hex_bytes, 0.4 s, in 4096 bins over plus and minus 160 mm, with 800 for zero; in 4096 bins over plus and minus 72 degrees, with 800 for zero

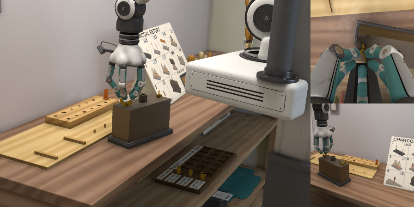R -61 419 1472, 0 100 0, 100 0 9, 23, tips 0 -20 146, 20 -6 147, 11 16 147, -11 16 147, -20 -6 147. Base. Camera 580, 2 29 96, 100 -6 0

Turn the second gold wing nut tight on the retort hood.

82A8207FD7FD7FD321D99800800800800800800800800800800800800800800800800800800
